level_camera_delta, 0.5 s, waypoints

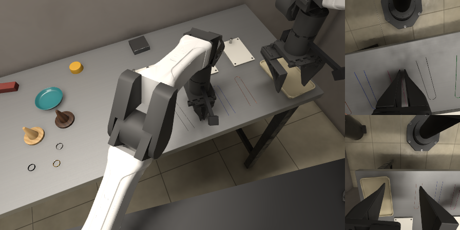R 293 521 386, -1 100 -7, -96 -3 -27, 75. L 54 615 348, -1 100 -2, -97 -1 -26, 8. Camera 627, -5 86 50, 100 6 0

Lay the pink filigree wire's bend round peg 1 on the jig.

R500500500 L506488511505498497501
